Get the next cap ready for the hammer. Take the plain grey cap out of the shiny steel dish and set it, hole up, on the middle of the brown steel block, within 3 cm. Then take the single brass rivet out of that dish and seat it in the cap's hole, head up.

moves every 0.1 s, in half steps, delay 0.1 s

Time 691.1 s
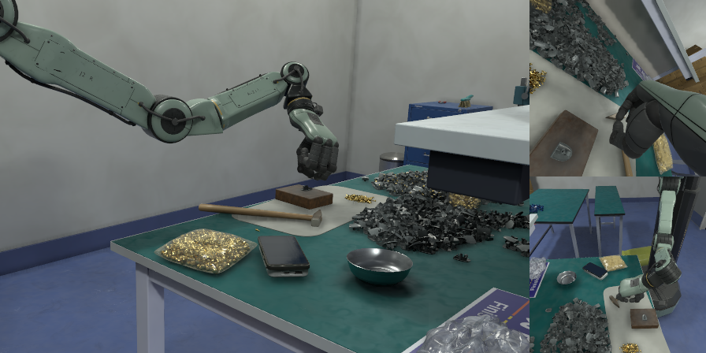C513 R532572558482597484559498419000t522546628i525566630m508552587r487549578e447539551

R517500400492502506500
R516500401490502505500
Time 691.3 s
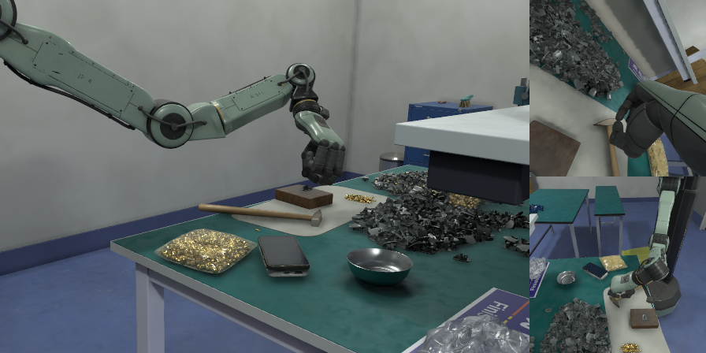C513 R534572547479596481559497419000t522545629i525568631m508553590r486549580e449540546

R517500403490502505500
R517502400492502506500
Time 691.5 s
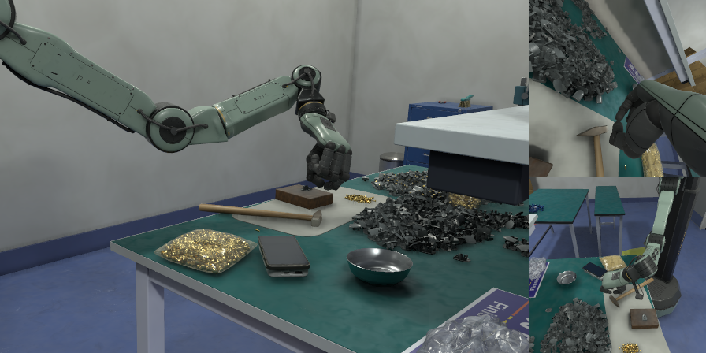C513 R535572536477595478558495419000t522545629i525568631m508553590r486549580e450541541

R517502400492502506500
R516500401492502506500
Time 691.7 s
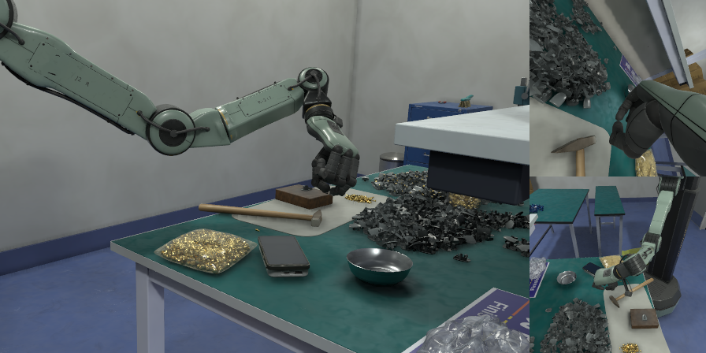C513 R537572524474594476558495418000t522545629i525568631m508553590r486549580e452542536

R516500401490502505500
R519500401492502503500
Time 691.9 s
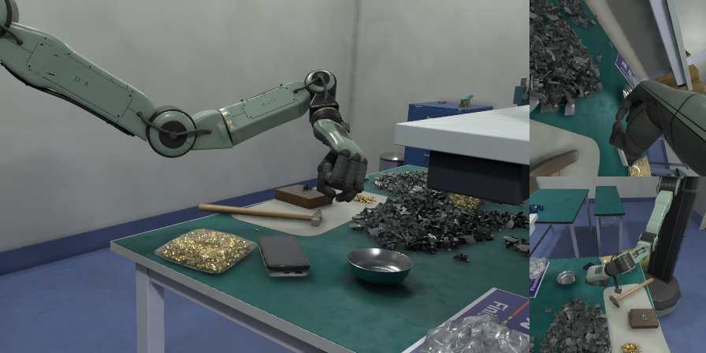C513 R539572513472592473557494418000t522545629i525568631m508553590r486549580e453542531

R519500401493502505500
R517500400492502506500
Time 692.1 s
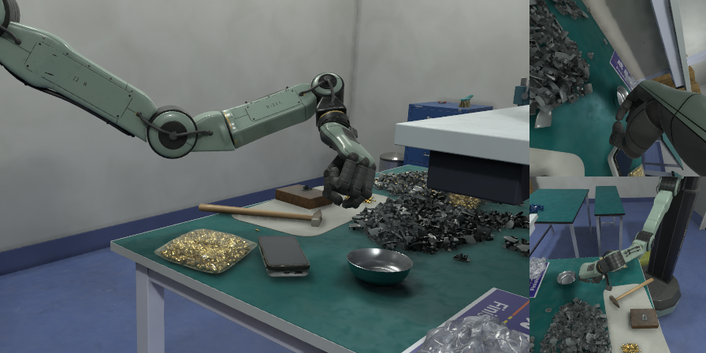C513 R541572502470591471556493418000t522545629i525568631m508553590r486549580e455540526

R516500401490500505500
R517500403492500503500
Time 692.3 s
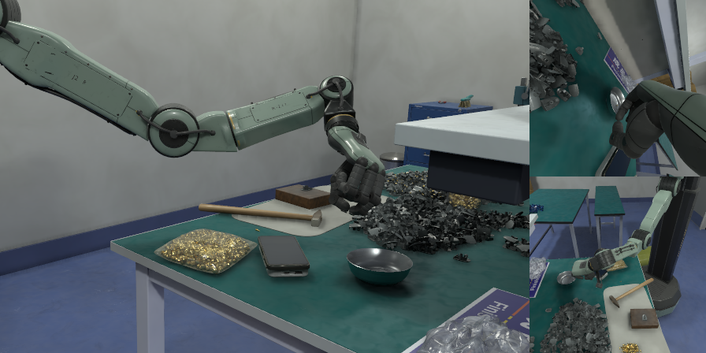C513 R542572491467589468556491418000t522545629i525568631m508553590r486549580e457539521

R517502403492502503500
R516508407490502505500
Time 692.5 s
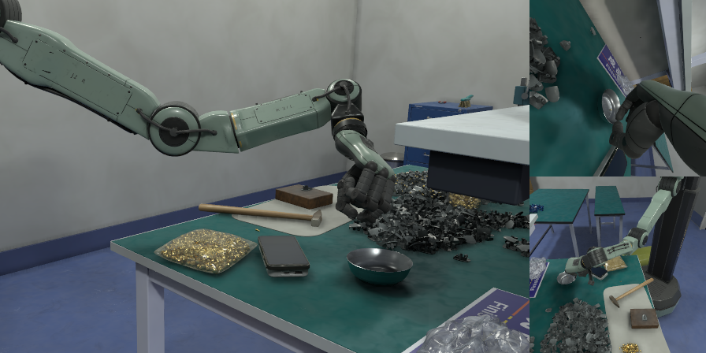C513 R544572480465587466556490418000t522545629i525568631m508553590r486549580e459537516

R514514416493500505500
R509522439495500503500
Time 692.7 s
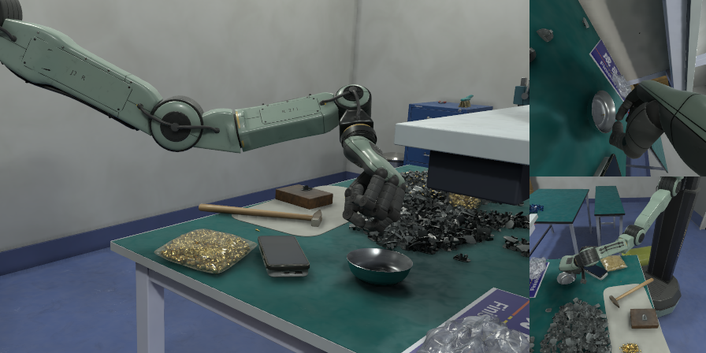C513 R545574470463586464556489418000t522545629i525568631m508553590r486549580e460534512

R506528460
R504534474
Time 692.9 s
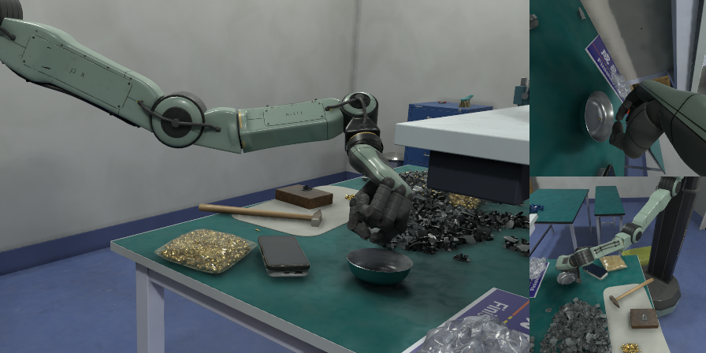C513 R546577465462585463556489418000t522545629i525568631m508553590r486549580e461532510

R505536480
R505534486
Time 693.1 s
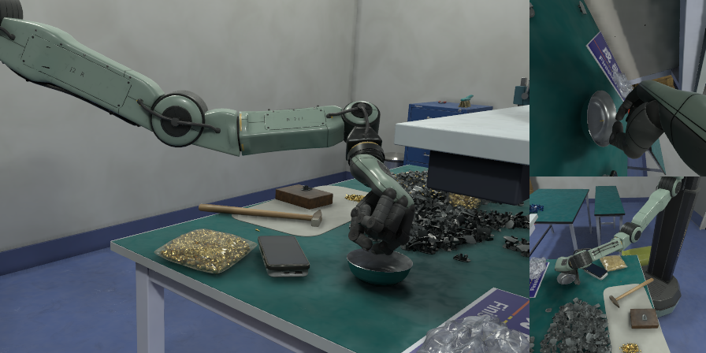C513 R546581462462585463556488418000t522545629i525568631m508553590r486549580e462531509

R502528491
R500516497
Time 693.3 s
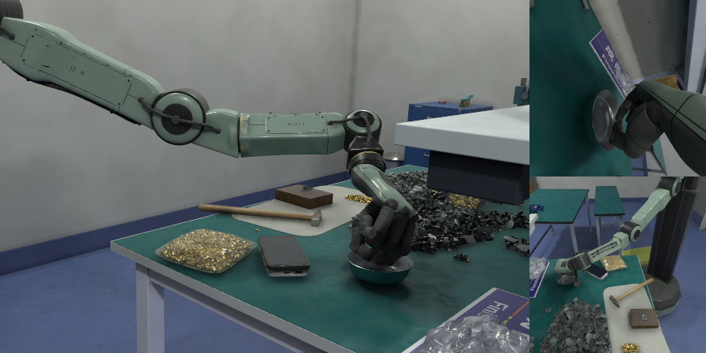C513 R547584461462585463556488418000t522545629i525568631m508553590r486549580e462530508

hold
hold
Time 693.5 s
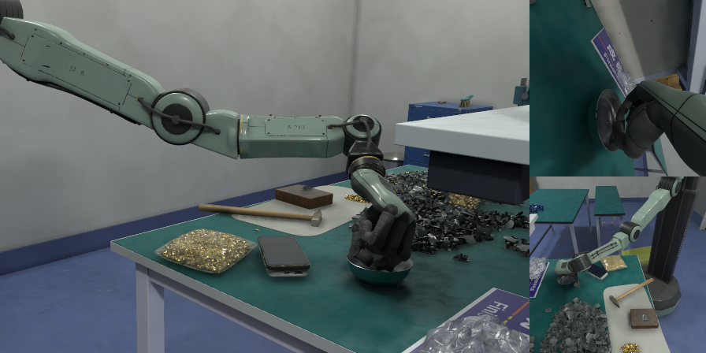C513 R546585461463585463556488418000t522545629i525568631m508553590r486549580e462531508

hold
R500506500
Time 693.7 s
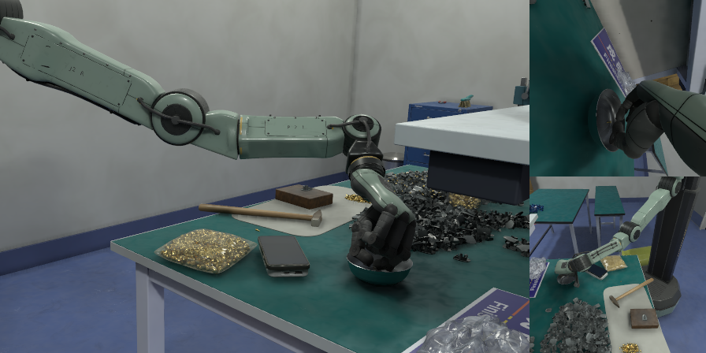C513 R546585461463585463556488418000t522545629i525568631m508553590r486549580e462531508

R500514500
R501514501
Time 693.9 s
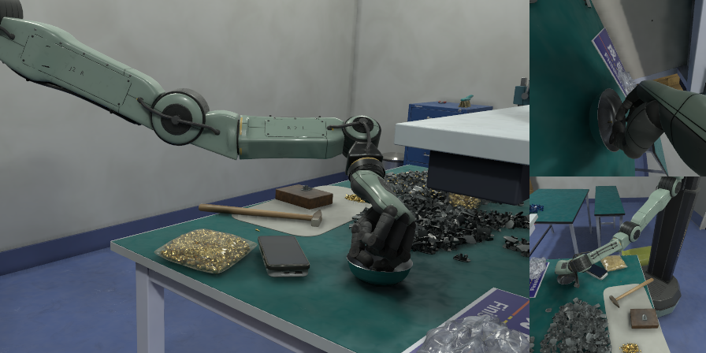C513 R546587461463585463556488418000t522545629i525568631m508553590r486549580e462530508

R501510501
R500508500
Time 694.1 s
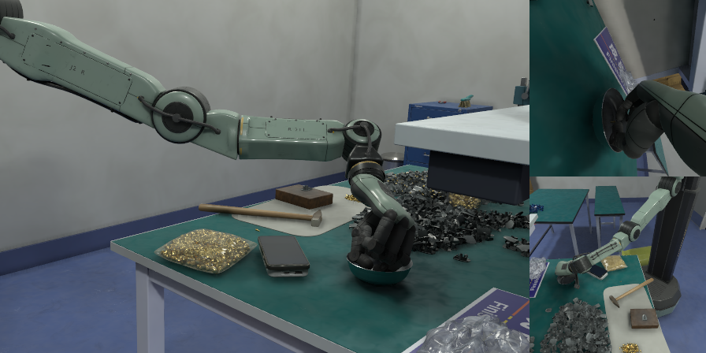C513 R547588461463585463556488418000t522545629i525568631m508553590r486549580e463529508

R499508501
hold
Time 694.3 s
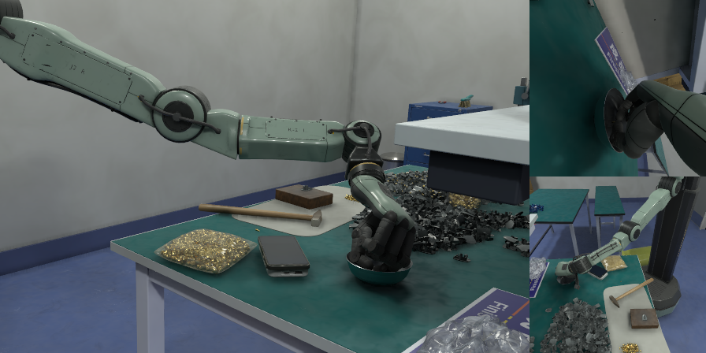C513 R547588461463585462556488418000t522545629i525568631m508553590r486549580e463529508

R499504499t500499500
Rt500501500i500498500
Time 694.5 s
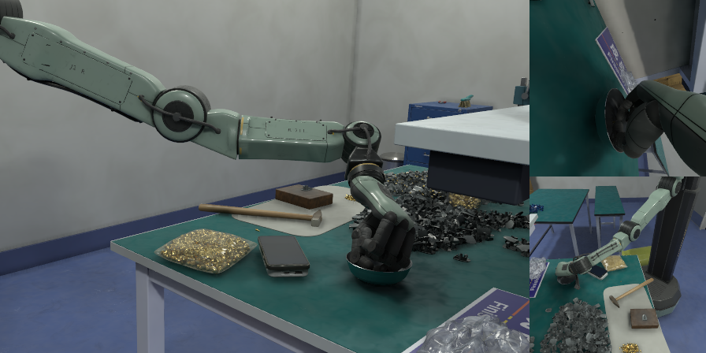C513 R547588461463585462556488418000t522546629i525567631m508553590r486549580e462530508

Rt500505500i500495500
hold
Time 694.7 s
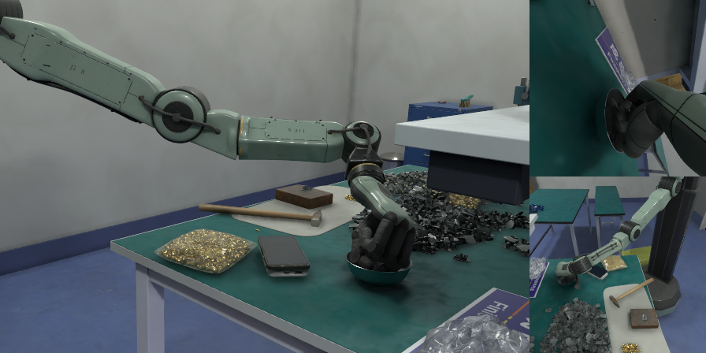C513 R547589461463585463556488418000t522547629i525566631m508553590r486549580e462530508

Rt500500499i500499499
Rt501502498i501497498m500500498r500500498
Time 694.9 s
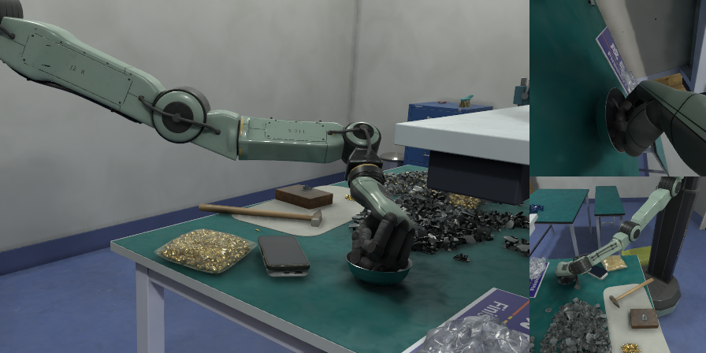C513 R547588461463585463556488418000t522548629i525565632m508553590r486549580e462530508

Ri501497497m500499496r500500496
Rt501504498
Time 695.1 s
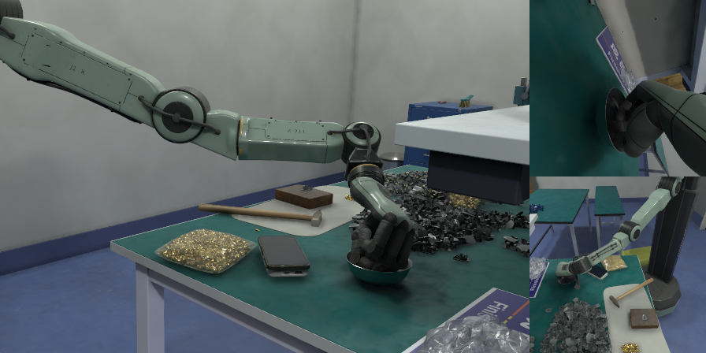C513 R547589461463585463556488418000t522547628i525564630m508553588r486549578e462530508

R500494500i500497499m500500496r500500496
R500488500m500500496r500500497
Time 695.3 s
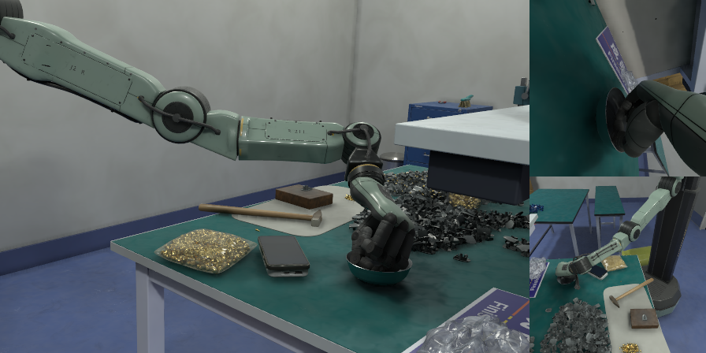C513 R547588461463585463556488418000t522548628i525564630m508552586r486549575e462530508

R500482500m500500496r500500497
R500478500m500500496r500501497
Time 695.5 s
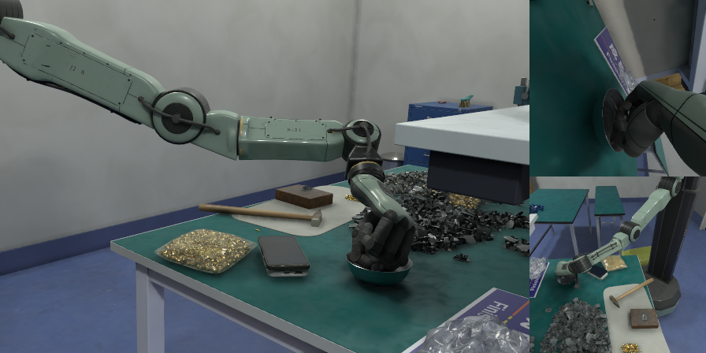C513 R547586461463585463556488418000t522548628i525564630m508552583r486549573e462531508

R500470500
R500462500m500500497r500501497
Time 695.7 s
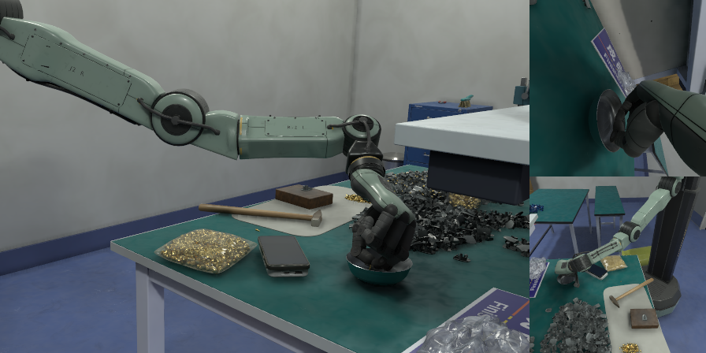C513 R547583461463585463556488418000t522548628i525564630m508553581r486550572e462531508

R500464500
R500474500m500501498r500501498
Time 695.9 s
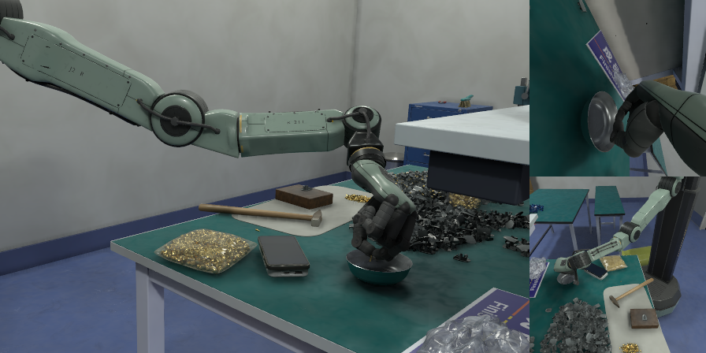C513 R547579461463585463556488418000t522548628i525564630m508552579r486550570e462532508

R500488500
R500496500
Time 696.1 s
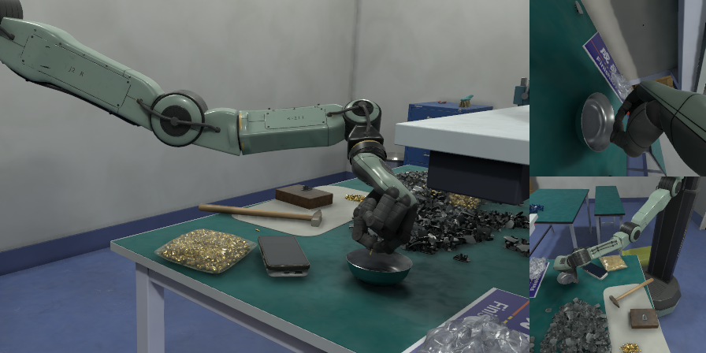C513 R547578461463585463556488418000t522548628i525564630m508553578r486551569e462531508

hold
hold
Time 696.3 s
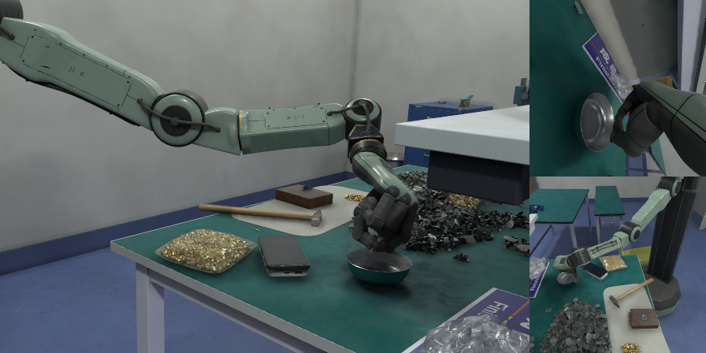C513 R547578461463585463556488418000t522548628i525564630m508553578r486551569e462531508

R497490519501502499500
R494482537504502496500
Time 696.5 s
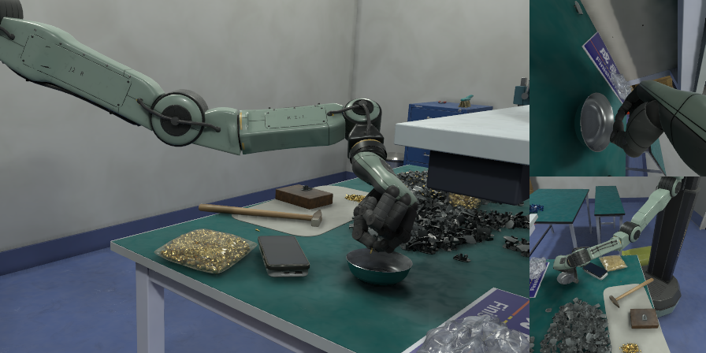C513 R546577463463585463555488417000t522548628i525564630m508553578r486551569e461532509

R493480556504500493500
R488480567505500491500
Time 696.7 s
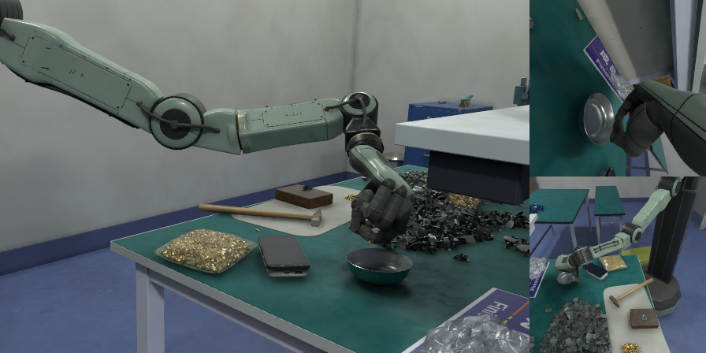C513 R546575469466587465555488417000t522548628i525564630m508553578r486551569e460535511

R487484580508500491500
R486490587509500490500
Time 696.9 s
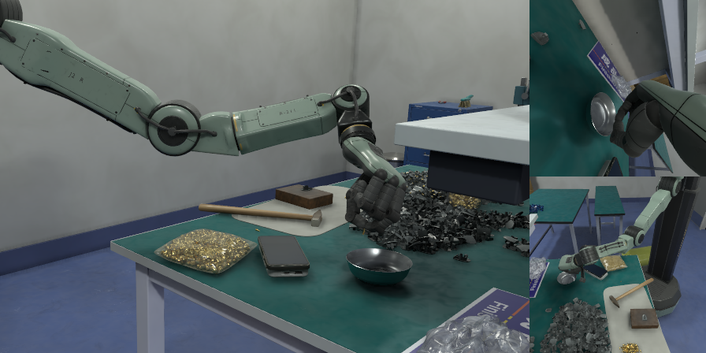C513 R545573478469589467555488417000t522548628i525564630m508553578r486551569e458538515

R486494590511502488500
R486498590511502488500
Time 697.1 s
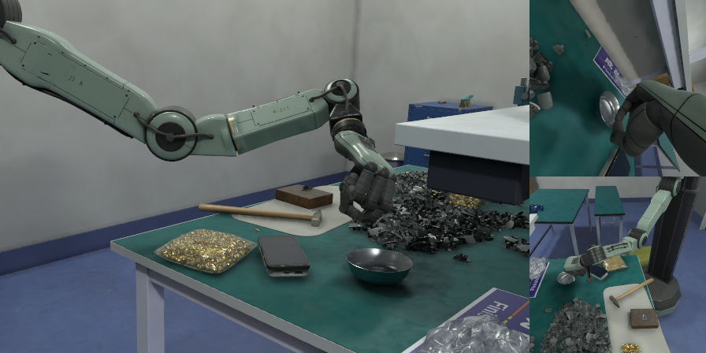C513 R543572488474592471554489416000t522548628i525564630m508553578r486551569e455542519

R485502589508500488500
R484502590508500488500
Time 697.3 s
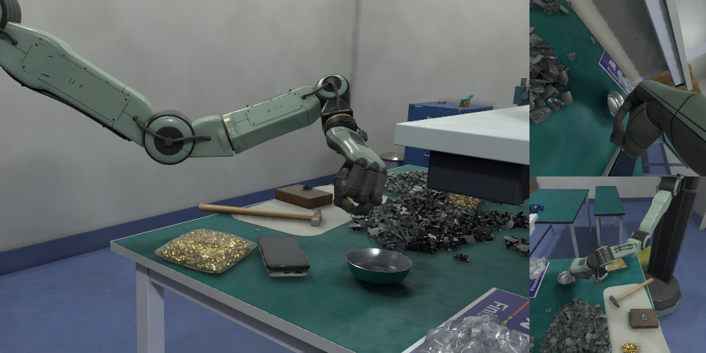C513 R542572498479594473553488416000t522548628i525564630m508553578r486551569e453544524

R485502591509502490500
R486500590509502490500
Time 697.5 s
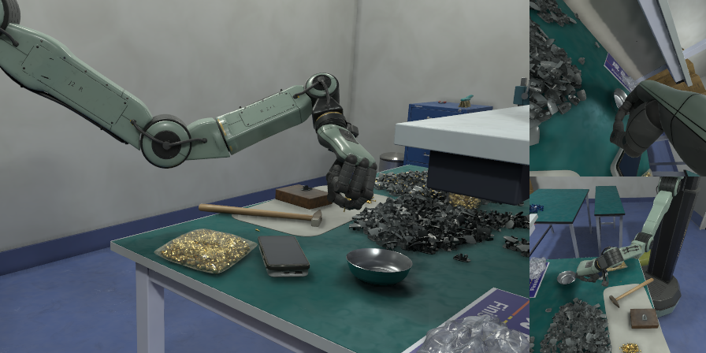C513 R541572509483596477552489415000t522548628i525564630m508553578r486551569e451546528

R486502590511500488500
R486502590511500488500
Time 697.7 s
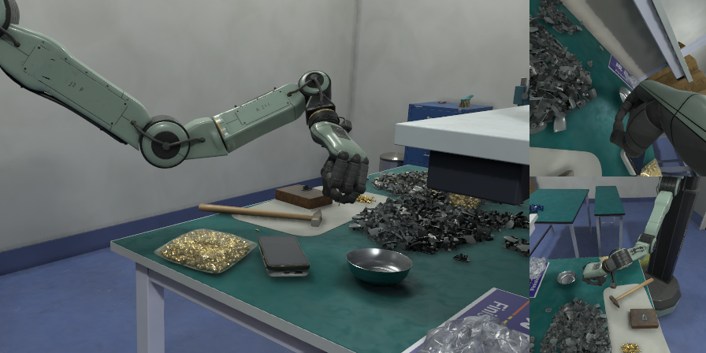C513 R539573519488597480552489415000t522548628i525564630m508553578r486551569e449548532

R486500590509500490500
R486500590509500490500
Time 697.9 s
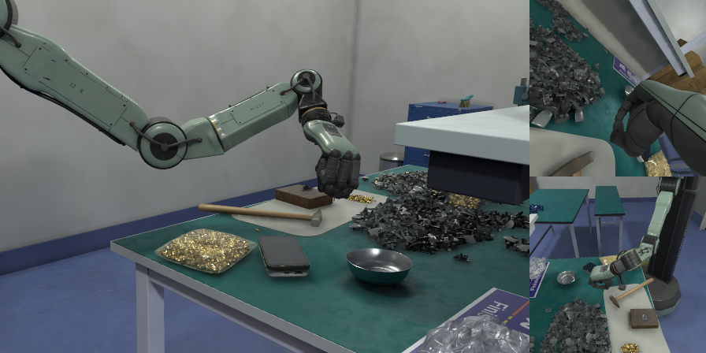C513 R538573529492598484551490415000t522548628i525564630m508553578r486551569e447548536

R485502591511500488500
R485502591511500488500t500502499i501497498
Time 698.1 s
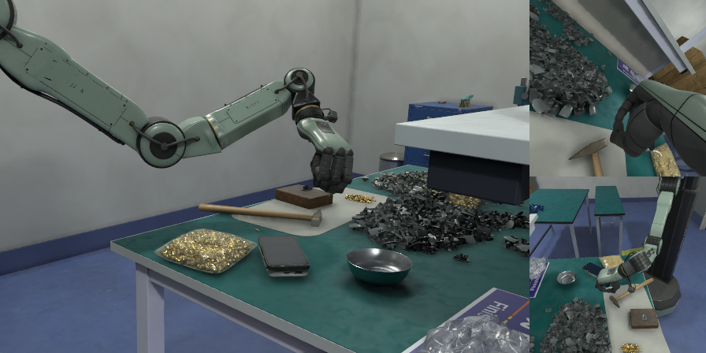C513 R537573539497599487551491414000t522548628i525564630m508553578r486551569e445549541

R485502589509500490500
R485502589509500490500
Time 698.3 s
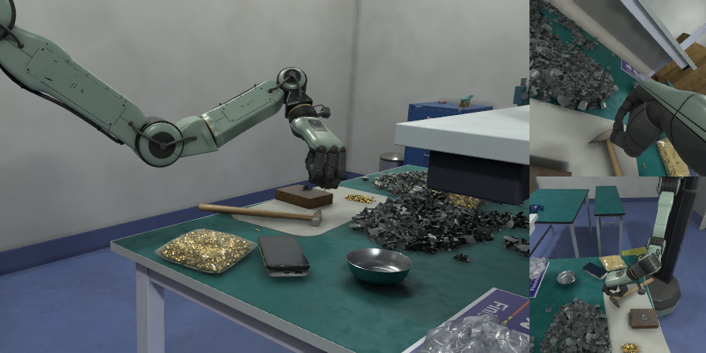C513 R536573550501600491550491414000t522548628i525564630m508553578r486551569e443549545

R486502590509500487500
R486502590509500487500
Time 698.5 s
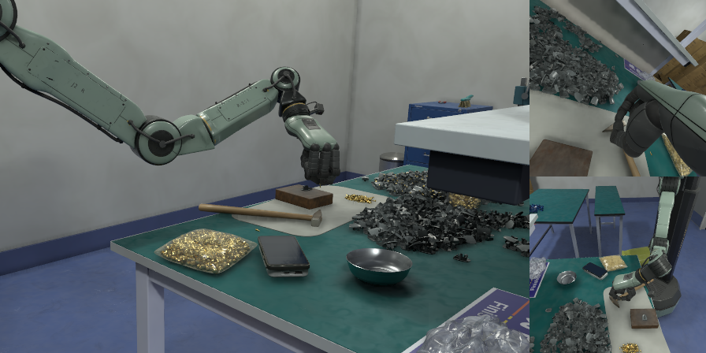C513 R534574560506600494550492414000t522548628i526564630m508553578r486551569e441549549

R485504589511500488500
R487506583511500488500
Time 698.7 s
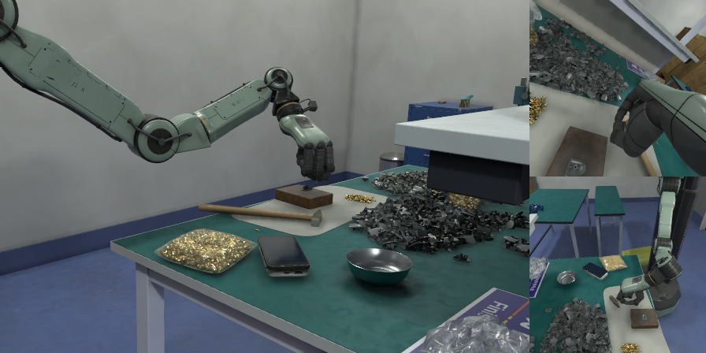C513 R533574570511599498549492413000t522548628i526564630m508553578r486551569e439548553

R489508566508500491500
R491510549507500493500
